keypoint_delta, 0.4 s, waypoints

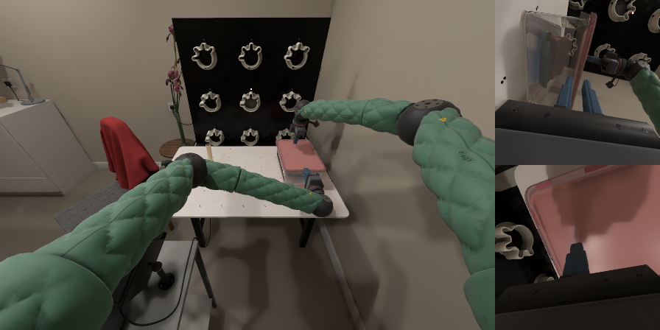R 277 514 916, 0 98 20, 2 20 -98, 0. L 278 544 666, -1 3 100, 0 -100 3, 18. Base. Head 2 36. Camera 644, 0 60 80, 100 0 0

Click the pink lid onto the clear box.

R501496456498509457498501456 L500500500501499499501499499 B500500500 E500500
